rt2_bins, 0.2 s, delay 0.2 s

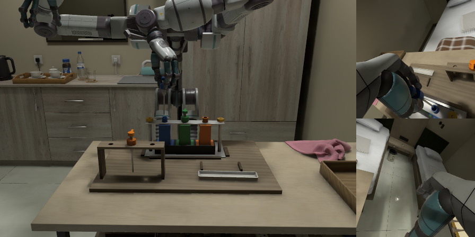R 530 -509 522, 0 0 -100, 91 -42 0, 119, tips 21 -14 152, 30 130 154, 6 130 155. L 651 -29 301, 2 1 -100, -71 -71 -2, 20, tips 21 -35 153, 34 -77 154, 8 -75 154. Base. Camera 1794 46 535, -95 -2 -31, -2 100 0

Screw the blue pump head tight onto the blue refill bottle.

0 128 128 128 128 128 128 0 128 128 128 128 128 128 128 128 128 128 128 128 128 128 128 244 128 128 128 128 128 128 128 128 128 128 128 128
